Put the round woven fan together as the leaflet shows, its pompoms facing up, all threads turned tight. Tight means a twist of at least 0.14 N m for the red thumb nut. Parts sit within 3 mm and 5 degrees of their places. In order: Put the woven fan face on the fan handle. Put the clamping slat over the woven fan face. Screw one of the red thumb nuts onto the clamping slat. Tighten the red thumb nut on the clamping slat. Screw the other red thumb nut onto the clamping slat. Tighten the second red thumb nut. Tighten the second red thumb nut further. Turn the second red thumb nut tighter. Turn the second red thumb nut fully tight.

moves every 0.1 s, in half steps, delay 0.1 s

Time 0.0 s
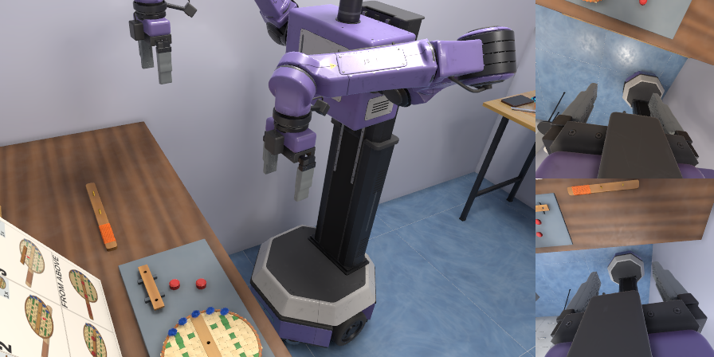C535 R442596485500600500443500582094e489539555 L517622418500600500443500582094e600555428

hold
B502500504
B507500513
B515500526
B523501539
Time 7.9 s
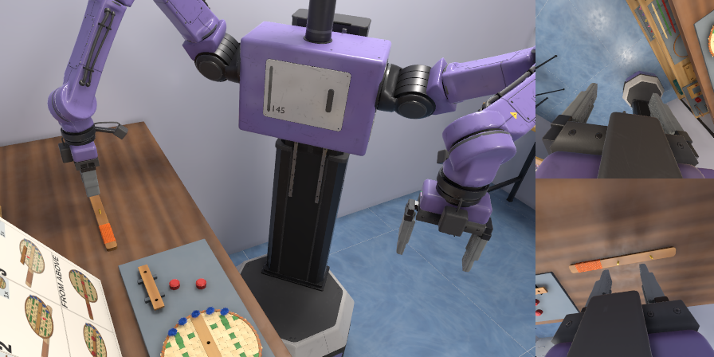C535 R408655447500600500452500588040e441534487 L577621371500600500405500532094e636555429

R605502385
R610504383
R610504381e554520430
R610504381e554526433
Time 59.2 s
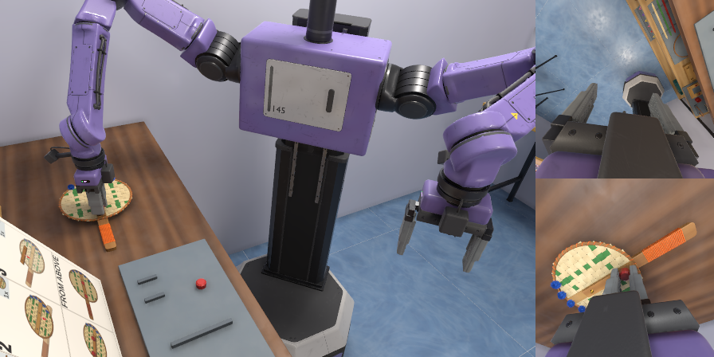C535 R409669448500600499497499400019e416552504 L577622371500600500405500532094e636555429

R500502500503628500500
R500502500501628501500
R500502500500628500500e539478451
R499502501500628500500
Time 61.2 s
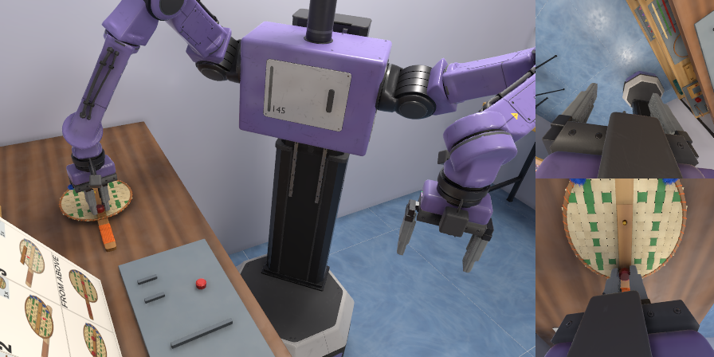C535 R409669448500600500589500547019e453545463 L577622371500600500405500532094e636555429

R500502500500540500500
hold
hold
hold
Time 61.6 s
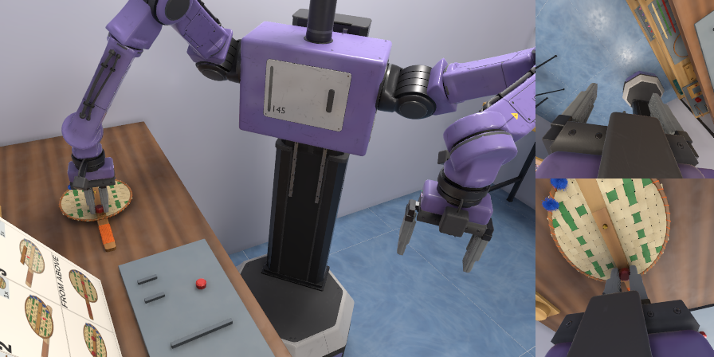C535 R409669448500600499596500530019e454545462 L577622371500600500405500532094e636555429

R500502500500498500514
hold
hold
hold
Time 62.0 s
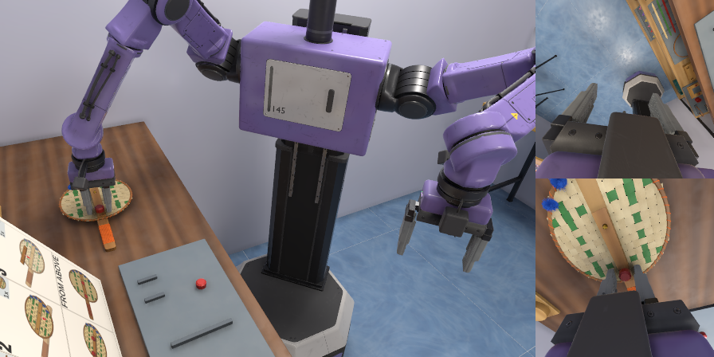C535 R409670448500600499595500530033e454545462 L577622371500600500405500532094e637555429

R500498500500482500500
R500498500500456500500
R500498500500424500500
R500500500500398500500
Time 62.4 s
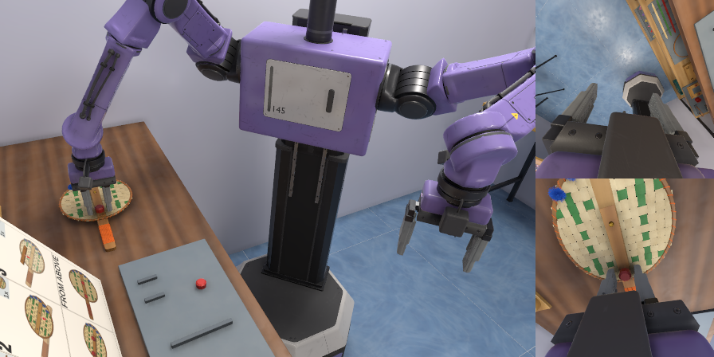C535 R409670448500600500589500546033e453545462 L577622371500600500405500532094e637555429

R499500501500382500500
R500500500500376500500
R500500500501374501500
R500500500501374501500
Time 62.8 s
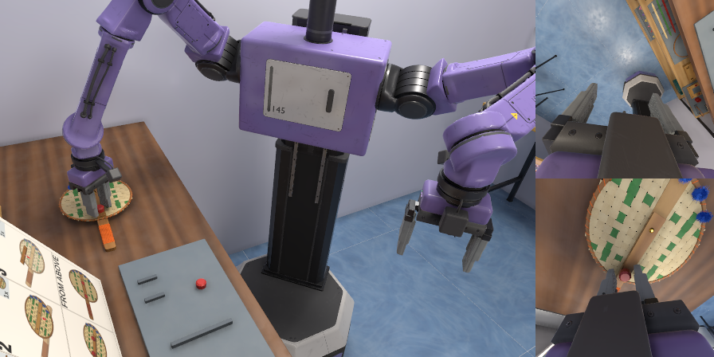C535 R409670448500600500533500594033e447543468 L577622371500600500405500532094e637555429

R500498500500376500500
R500498500500376500500
R500500500500376500500
R501500501500374500500
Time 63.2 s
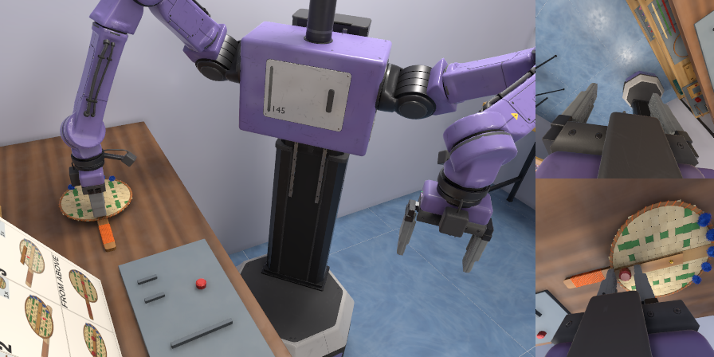C535 R409669448500600500454500589033e441541474 L577622371500600500405500532094e637555429

R500500500500376500500
R500500500500376500500
R500500500500376500500
R500500500501376501500
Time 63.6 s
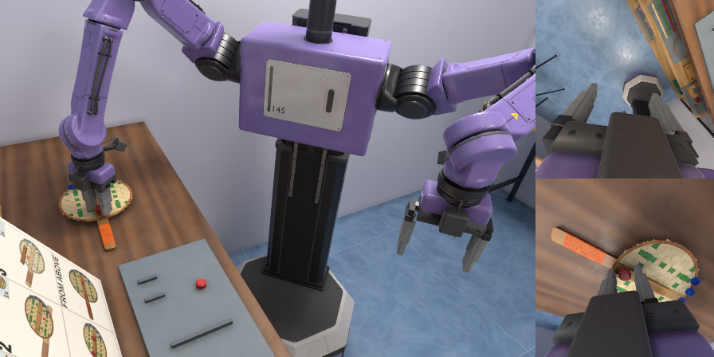C535 R409670448501600500402501518033e432542483 L577622371500600500405500532094e637555429

R500500500501376501500
R500498500500376500500
R500498500500382500500
R500500500500394500500e463520547
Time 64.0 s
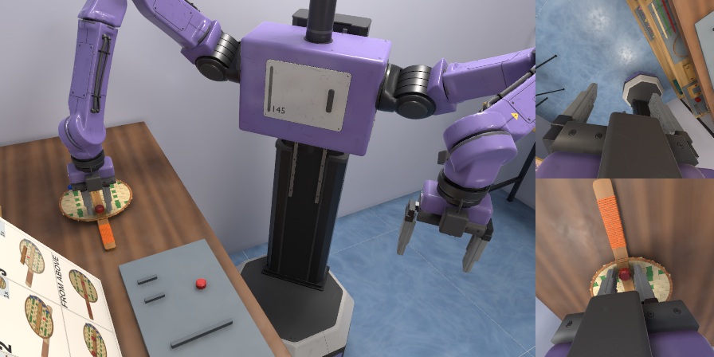C535 R409669448500600500419500442033e425544491 L577622371500600500405500532094e637555429

R500500503500416500500
R500500500500440500500
R500500500500462500500
R500500500500480500500
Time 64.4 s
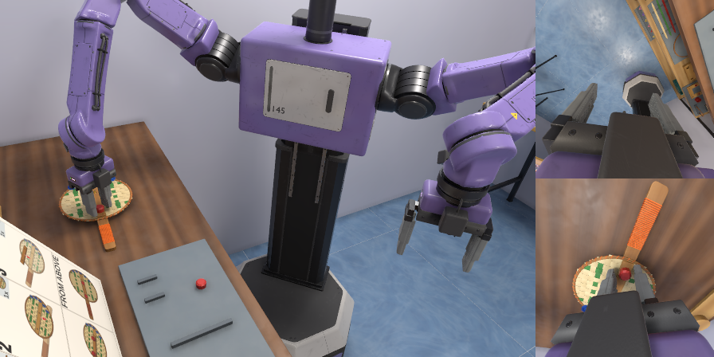C535 R409669448500600500450500414033e421547496 L577622371500600500405500532094e637555429

R500500500500492500467
hold
hold
hold
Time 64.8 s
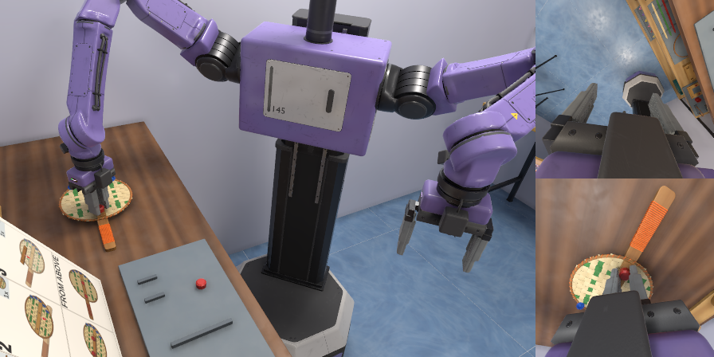C535 R409669448500600500455500411019e420548497 L577622371500600500405500532094e636555429

R500500500500516500500
R500502500500546500500
R500502500500580500500
R501502501500608500500
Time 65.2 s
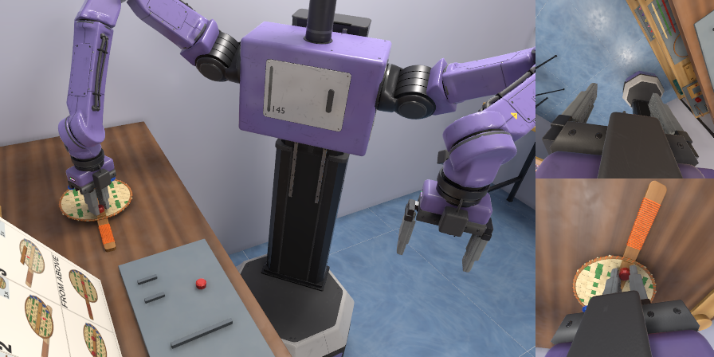C535 R409669448501600500434500425019e423546494 L577622371500600500405500532094e636555429

R500502500501622501500
R500502500501628501500
R500502500500630500500
R500502500500630500500
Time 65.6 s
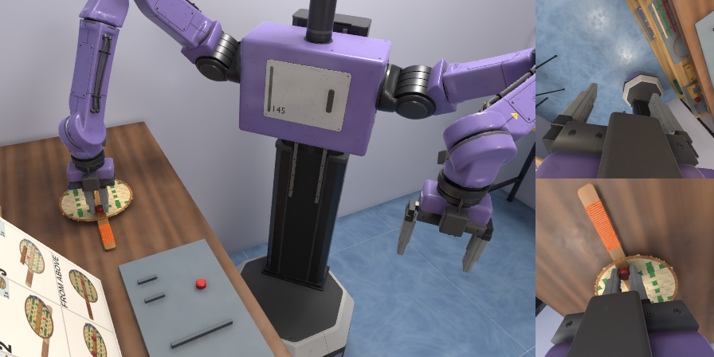C535 R409669448500600500400500496019e431542485 L577622371500600500405500532094e636555429

R499504501500630500500
R499504501500630500500
R499504501500632500500
R499506501501632499500
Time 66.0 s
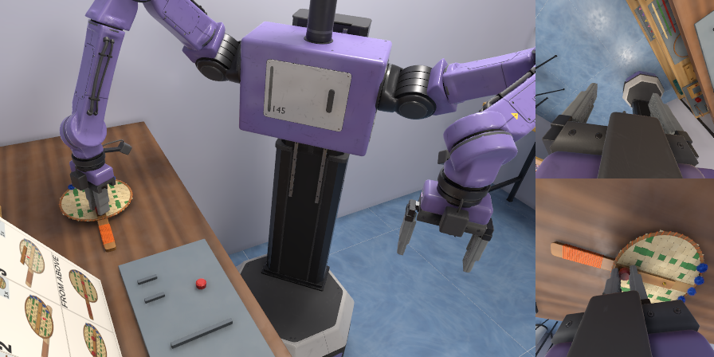C535 R409669448500600499431501573019e438541477 L577622371500600500405500532094e636555429

R499506501501624499500
R499506501500612500500
R499506501501596501500
R499506501500584500500
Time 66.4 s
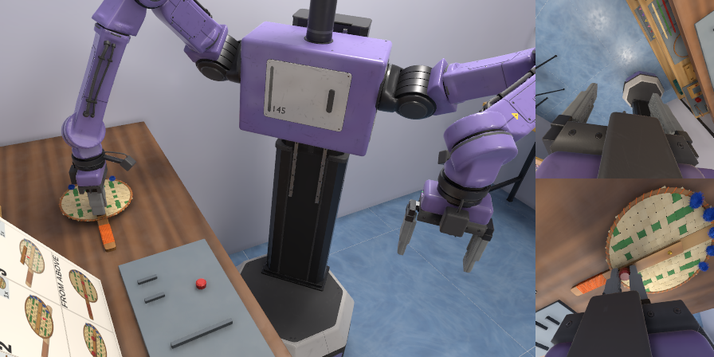C535 R409669448500600499499501600019e444542471 L577622371500600500405500532094e636555429

R499506501501572499500
R499506501501564499500
R499506501500560500500
R499506501500556500500
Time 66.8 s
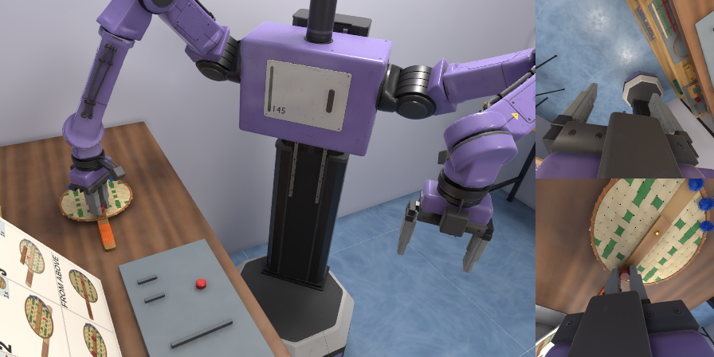C535 R409670448500600500541500591019e447543468 L577622371500600500405500532094e636555429

R499506501500550500500
R499506501500544500500
R499506501500532500500
hold
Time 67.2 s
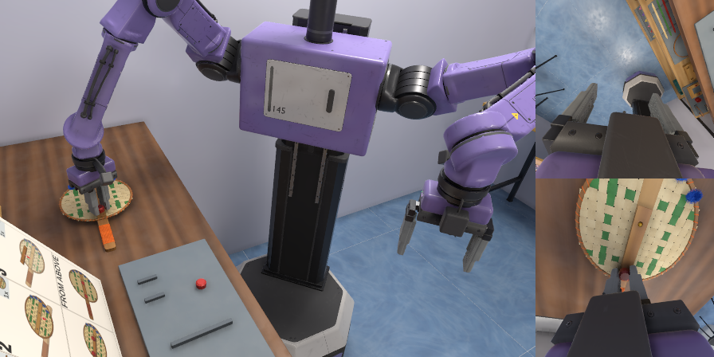C535 R409670448500600499564501577019e449543466 L577622371500600500405500532094e636555429

R499506501501506499500
hold
hold
hold
R499506501500508500500
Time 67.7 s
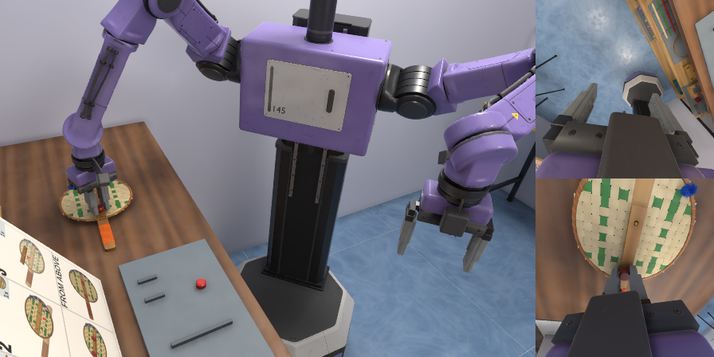C535 R409670448500600500567500574019e450544465 L577622371500600500405500532094e636555429

R499506501500518500500
R499506501500528500500
R499506501500532500500
R499506501500532500500
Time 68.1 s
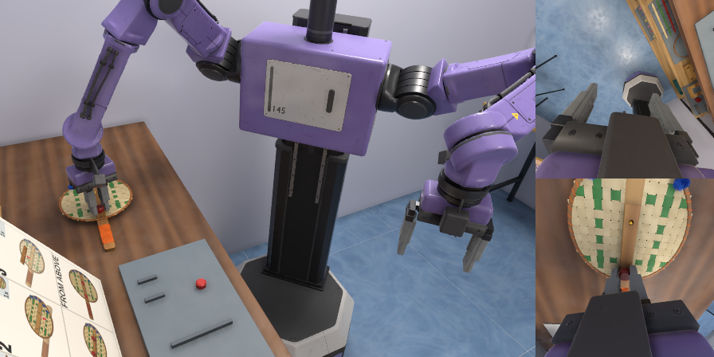C535 R409670448500600499575501566019e451544465 L577622371500600500405500532094e636555429

R501506501501526499500
R501506501501516499500
hold
hold
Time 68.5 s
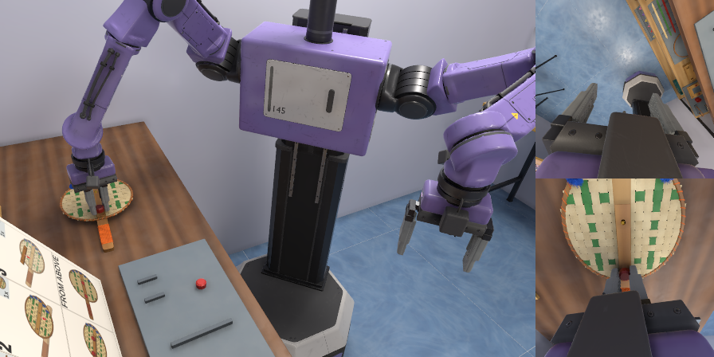C535 R409670448500600500584500555020e452545463 L577622371500600500405500532094e636555429

R500504500500502500500
R500502500
R500500500
R500500500500500500515
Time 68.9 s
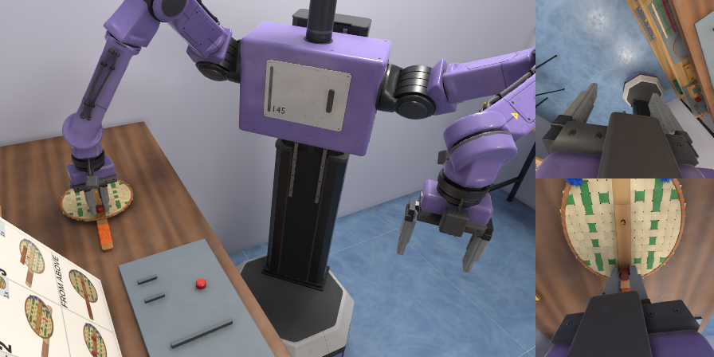C535 R409670448500600500584501554020e452544463 L577622371500600500405500532094e636555429

hold
hold
hold
R501498501
R501492501
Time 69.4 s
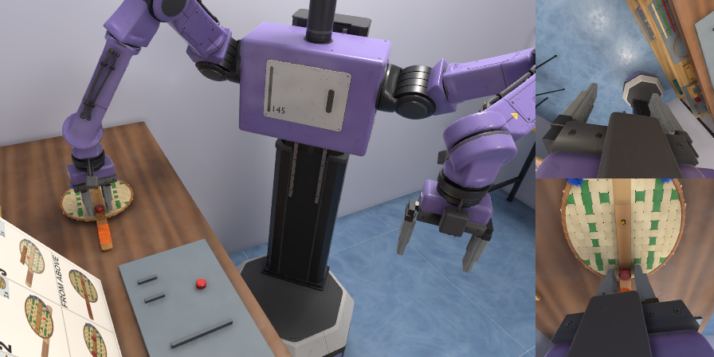C535 R409670448500600500584501554035e452544463 L577622371500600500405500532094e636555429

R500484500
R500468500
R501456499500498500500
R515456490500490500500
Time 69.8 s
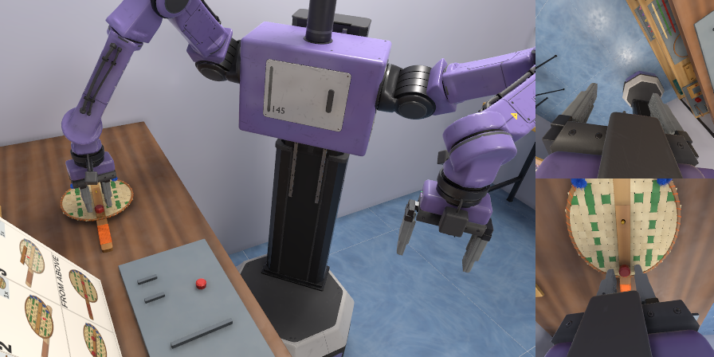C535 R409664448499600500584501554035e455541465 L577622371500600500405500532094e636555429

R533466474501478499511
R563482449501458499500
R588492429500440500500
R610500415500424500500
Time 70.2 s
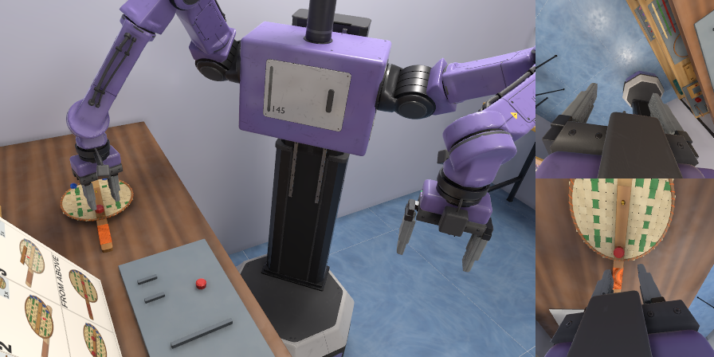C535 R419660440500600500569500572046e464539465 L577622371500600500405500532094e636555429

R621500406500416500500
R625500402500414500500
R627500400499414499500e537506488
R627500400500414497500e521510487
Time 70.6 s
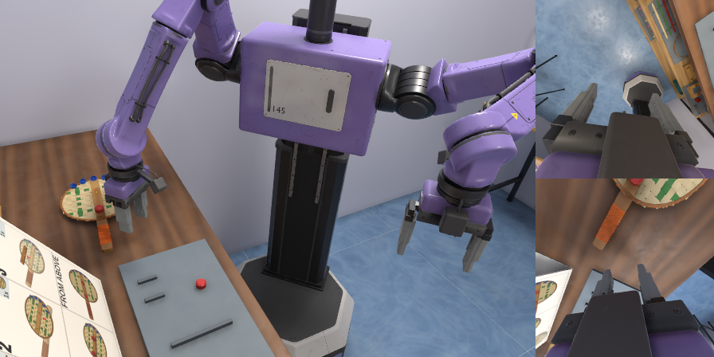C535 R439660424499600500528500596046e472539464 L577622371500600500405500532094e636555429

R627500400500412497500e507514484
R625500401499414499500e498522479
R621500406499418499500e494528475
R605504417499430499500e492532470
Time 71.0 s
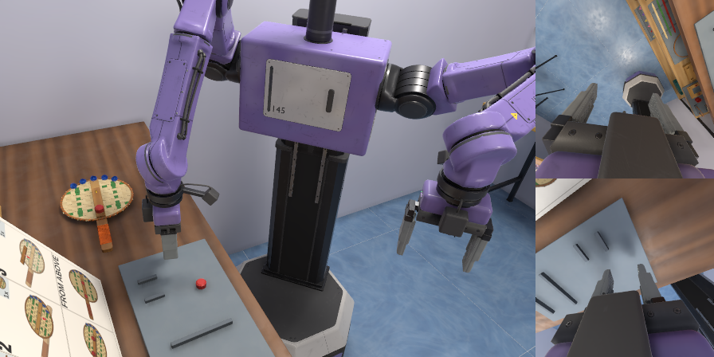C535 R465660404500600500467500594046e476543459 L577622371500600500405500532094e636555429

R581508433499444499500e498534470
R550512459499464499500
R525516480499482499500
R510518493
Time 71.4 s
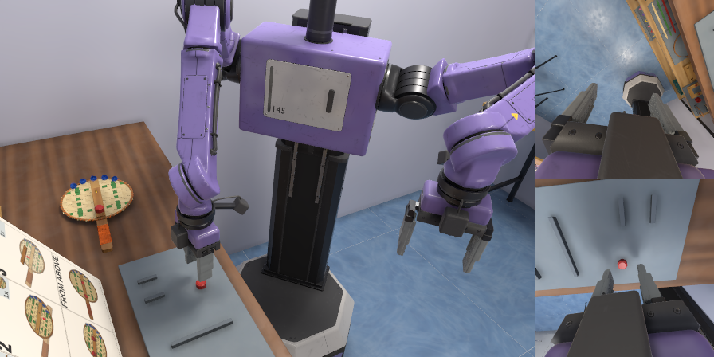C535 R477662395500600500442500582046e476548455 L577622371500600500405500532094e637555429

R501518499e490512490
R499512499500500500500e486508495
R499506499e483504497
hold
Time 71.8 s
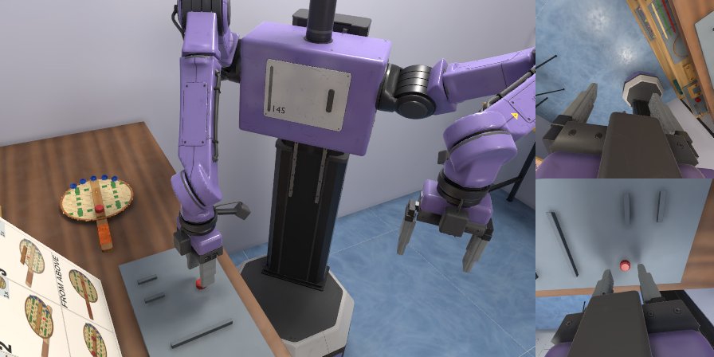C535 R477664395500600500442500581046e475549454 L577622371500600500405500532094e637555429

hold
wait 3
R500504500
R501510501
R500522503
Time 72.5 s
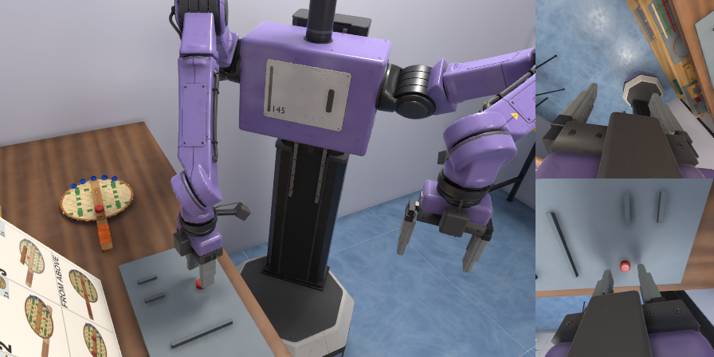C535 R477665395500600500442500581046e474550453 L577622371500600500405500532094e637555429

R499532501
R500534500
R500530500
R500518500
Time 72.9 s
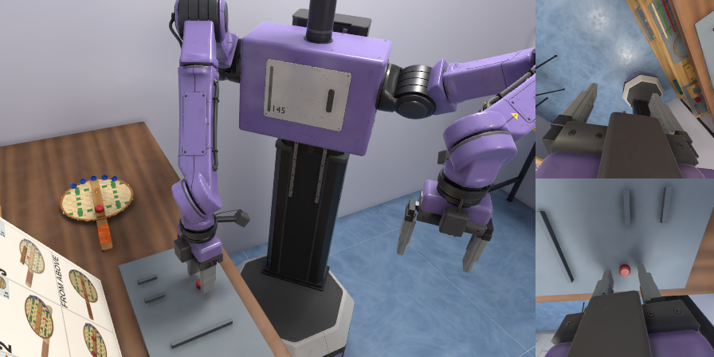C535 R477670395500600500442500581046e474554451 L577622371500600500405500532094e637555429

hold
hold
R500500500
R500500500500500500460
R500500500500500500460
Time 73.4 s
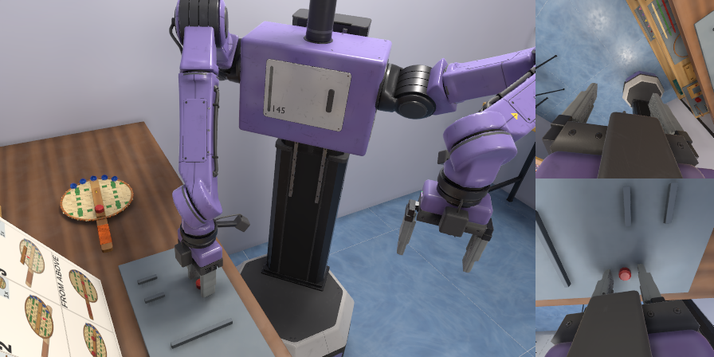C535 R477672395500600500442500581046e474554451 L577622371500600500405500532094e636555429

R500500500500500500460
hold
R500496500
R500490500
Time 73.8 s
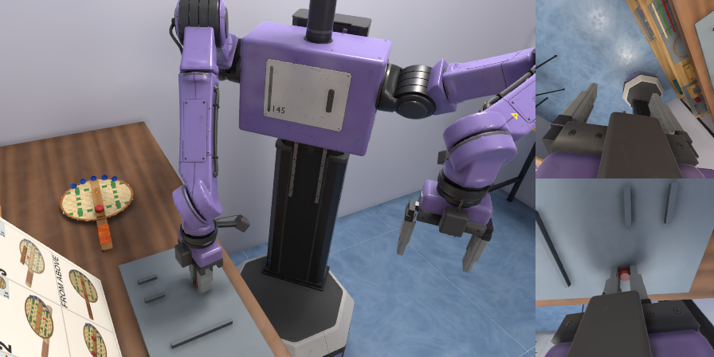C535 R477672395500600500442500581020e474554451 L577622371500600500405500532094e636555429

R500476500
R499456501
R499444501
R500446500
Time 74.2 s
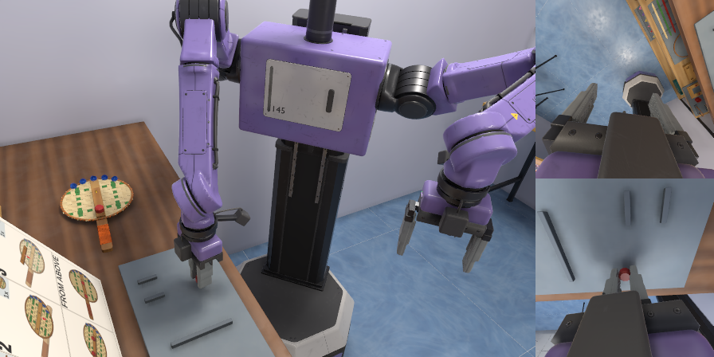C535 R477667395500600500442500581020e474552452 L577622371500600500405500532094e636555429

R501460501
R500478500
R500492500
hold
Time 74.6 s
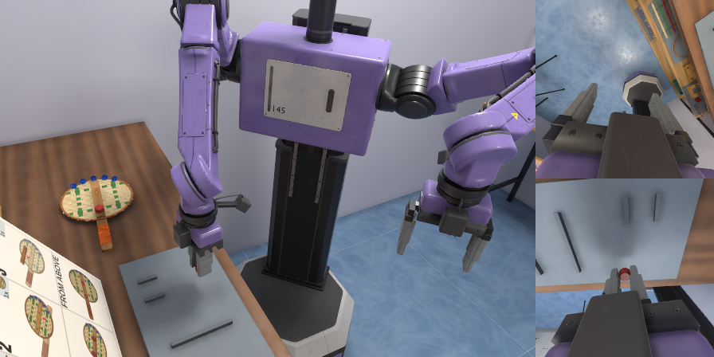C535 R477660395500600500442500581020e474547456 L577622371500600500405500532094e636555429

hold
R494500506500494500500
R486500514500486500500
R464500535500466500500
R440498556500442500500
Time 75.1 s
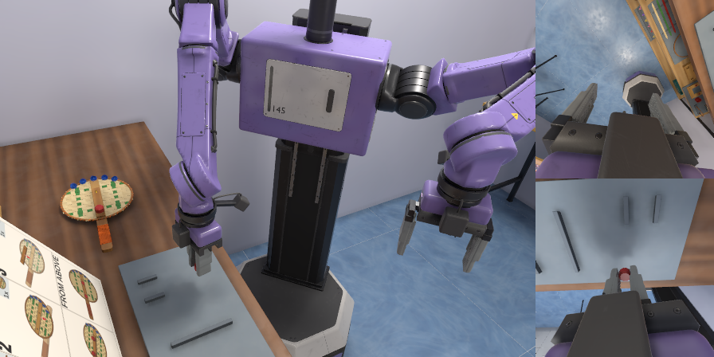C535 R476660397500600500437500578020e471546457 L577622371500600500405500532094e637555429

R412498582500418500500
R396498600500400500500
R387498608501390501500e377478579
R385498611501386501500e374488593
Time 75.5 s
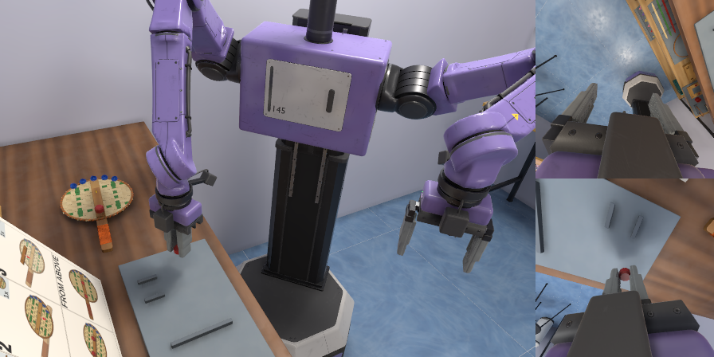C535 R459660412500600499406501534020e452540468 L577622371500600500405500532094e637555429

R383500613501386501500e376498606
R383500613501386501500e385508620
R382498614501386501500e392520635
R383498613503388503500e405534647
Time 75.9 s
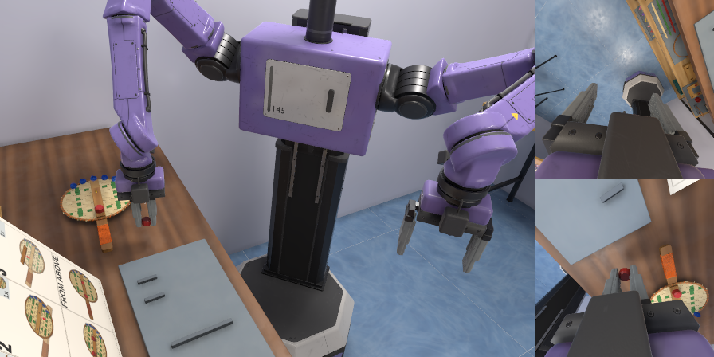C535 R437659432501600499408500461020e429541490 L577622371500600500405500532094e637555429

R390498608503394503500
R397502601503400503500e457532625
R407502594501406501500e505488566
R410502588503412503500e543452511
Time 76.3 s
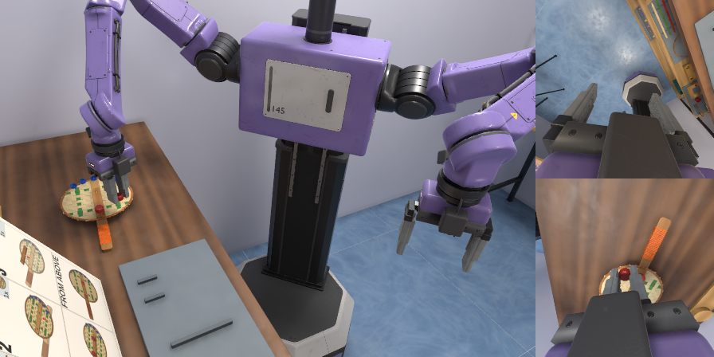C535 R418659451501600499453500412020e420546514 L577621371500600500405500532094e636555429

R417498575501422504500e549446484
R435502556500440503500e529470487
R457508539501460501500e511488491
R476512522501480501500e503498489
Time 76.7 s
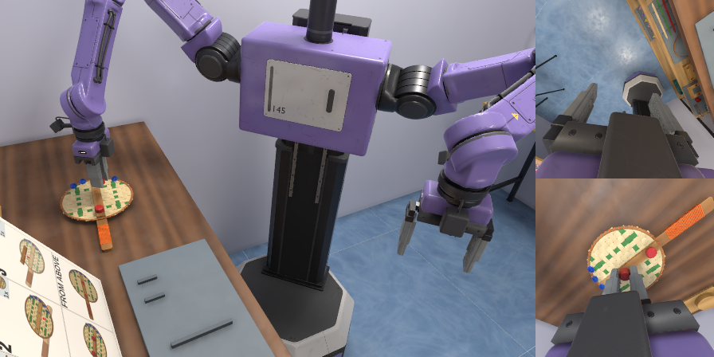C535 R405660463500600500494500400020e425540512 L577622371500600500405500532094e637555429

R490512510e503498483
R499508501e504498482
R501504499e504496487
Re504498493
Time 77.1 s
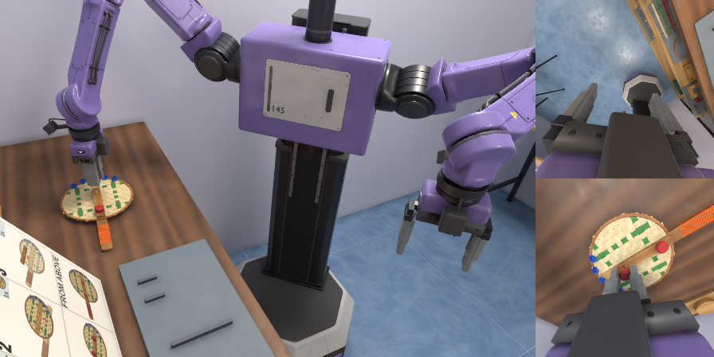C535 R402662466500600501503501400020e426539509 L577622371500600500405500532094e636555429

hold
hold
hold
hold
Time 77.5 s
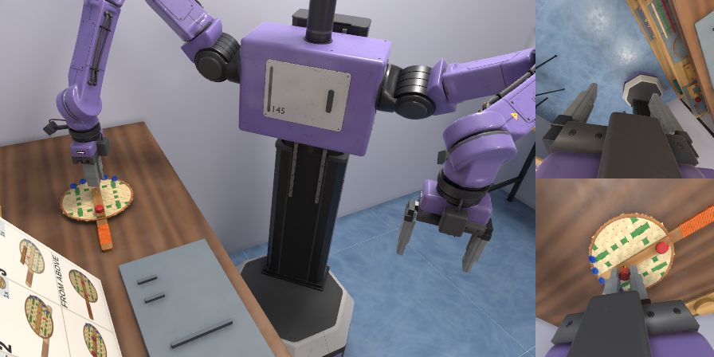C535 R402662466500600501503501400020e427539509 L577622371500600500405500532094e636555429

R500500500e500498497
R497500500e501496493
R493500502499500499500e503496491
R492500503e503498491
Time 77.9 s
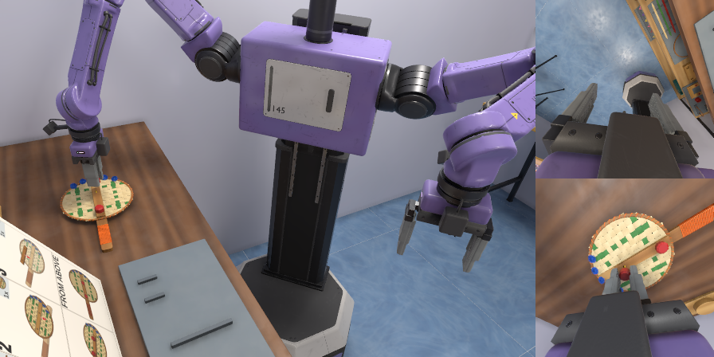C535 R402662466500600500503500400020e427539508 L577622371500600500405500532094e636555429

R493502502e503500491
R494504500e503500489
R497510500e501502484
R499516501e500504480
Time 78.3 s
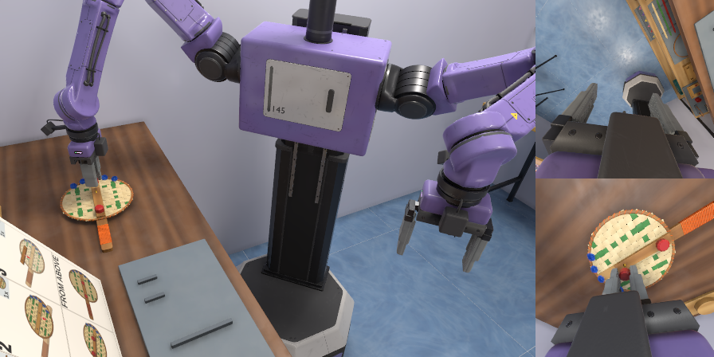C535 R400663466500600500503500400020e427539506 L577622371500600500405500532094e637555429

R500522500
R500524500
R500524500
R500520500
